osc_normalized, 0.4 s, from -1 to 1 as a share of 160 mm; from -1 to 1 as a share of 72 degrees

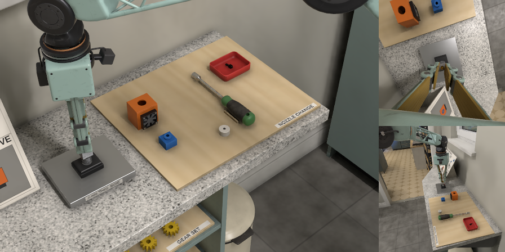R 726 -794 106, 0 0 -100, 45 89 0, 17. Base. Camera 1123 78 1053, -44 -56 -70, -78 62 -1

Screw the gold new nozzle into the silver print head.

[0.000, 0.000, 0.000, 0.001, -0.001, 0.463, 0.81, 0.000, 0.000, 0.000]
